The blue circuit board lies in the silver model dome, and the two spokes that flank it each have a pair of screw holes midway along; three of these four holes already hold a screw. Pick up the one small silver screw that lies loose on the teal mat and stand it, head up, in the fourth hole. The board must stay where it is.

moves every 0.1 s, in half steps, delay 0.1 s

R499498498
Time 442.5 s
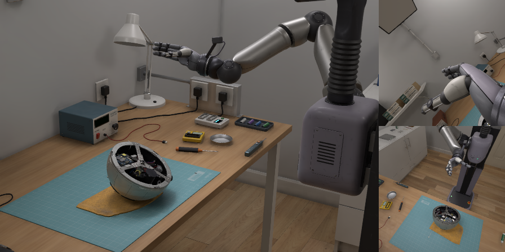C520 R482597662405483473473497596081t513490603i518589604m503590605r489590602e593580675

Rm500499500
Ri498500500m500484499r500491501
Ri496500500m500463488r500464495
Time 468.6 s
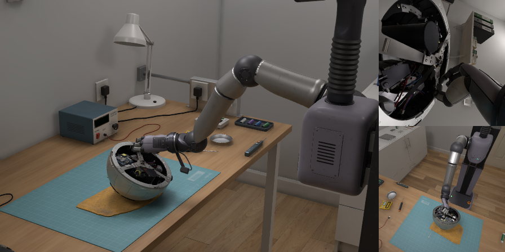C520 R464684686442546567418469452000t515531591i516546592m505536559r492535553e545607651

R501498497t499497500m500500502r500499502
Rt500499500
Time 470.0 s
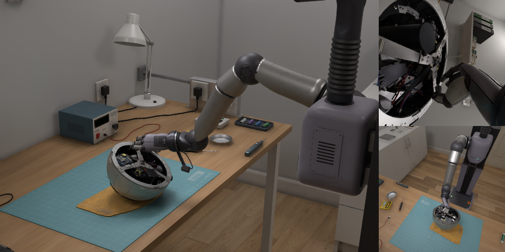C520 R465682685442546567418469452005t515527591i515552591m506536562r492534555e545605651

R542418481
R533436485
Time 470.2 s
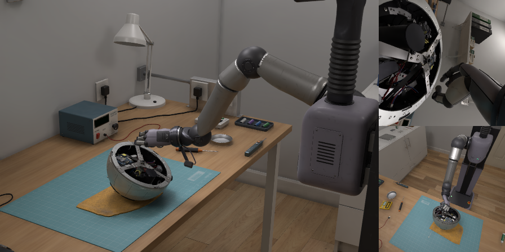C520 R467677684442546567418469452005t515527591i515552591m506536562r492534555e547599649

hold
R505488496
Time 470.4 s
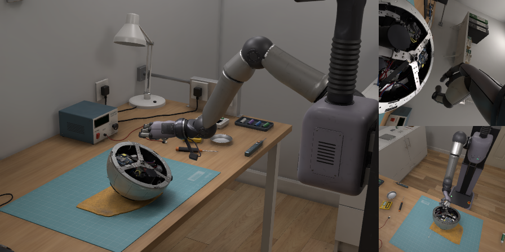C520 R471670683442546567418469452005t515527591i515552591m506536562r492534555e550592648

hold
hold
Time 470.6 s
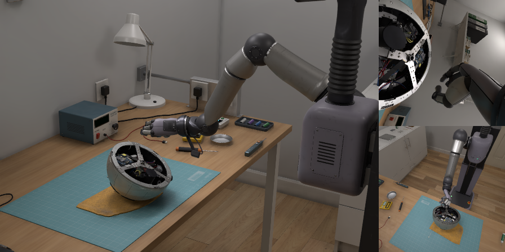C520 R472669682442546567418469452005t515527591i515552591m506536562r492534555e550591648

hold
hold
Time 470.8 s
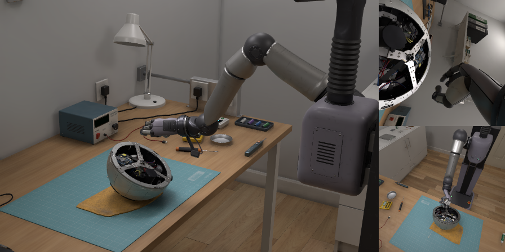C520 R471669682442546567418469452005t515527591i515552591m506536562r492534555e550591647

hold
hold
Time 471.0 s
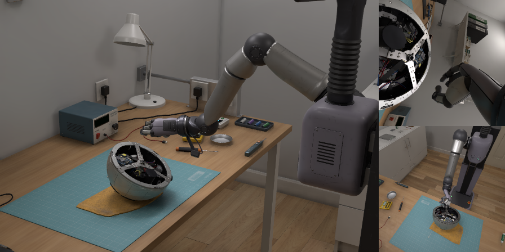C520 R471669682442546567418469452005t515527591i515552591m506536562r492534555e550591647

hold
hold
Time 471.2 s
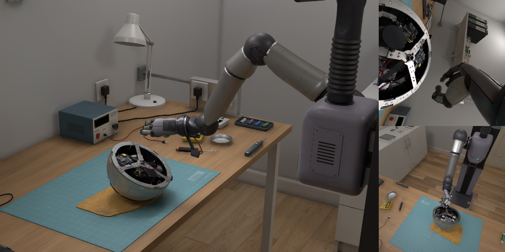C520 R471669682442546567418469452005t515527591i515552591m506536562r492534555e550591647

hold
hold
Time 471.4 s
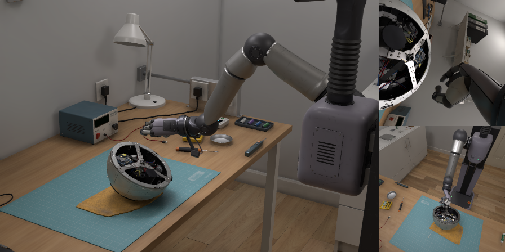C520 R471669682442546567418469452005t515527591i515552591m506536562r492534555e550591647

done
